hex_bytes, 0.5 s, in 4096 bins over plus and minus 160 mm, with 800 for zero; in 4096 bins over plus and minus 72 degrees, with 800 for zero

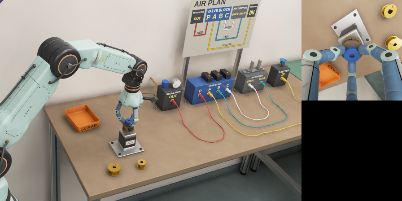R 26 1017 1367, 1 100 1, -54 1 -84, 30, tips 0 -22 146, 20 11 146, -20 12 146. Base. Camera 2031, 6 55 83, 99 -11 0

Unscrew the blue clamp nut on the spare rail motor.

7F780080C8067F37E5EEE80091575D69C7376F99757206D3800800800
